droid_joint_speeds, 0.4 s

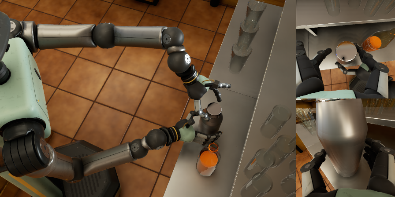R joints 5 -7 5 110 -8 -39 86, 700 -216 975, 97 6 -25, 6 -100 0, 98, tips 0 -59 145, 23 57 147, 0 57 147, -23 57 147. L joints 81 -10 -48 50 -71 -34 165, 701 -207 1100, 41 -50 -76, -78 -62 -1, 74, tips 0 47 145, 23 -101 131, 0 -45 147, -23 -101 131. Torso joints 740. Camera 339 -655 2117, 13 48 -87, 95 -32 -3

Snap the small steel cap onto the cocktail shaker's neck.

[-0.29, -0.02, 0.02, 0.35, -0.08, -0.06, 0.05, 0.21, 0.000, 0.000, 0.000, 0.000, 0.000, 0.000, 0.000, 0.000, 0.000, 0.000, 0.000, 0.000, 0.13, 0.02, 0.13, 0.08, -0.20, -0.02, 0.14, 0.40, 0.000, 0.000, 0.000, 0.000, 0.000, 0.000, 0.000, 0.000, 0.000, 0.000, 0.000, 0.000, 0.000]
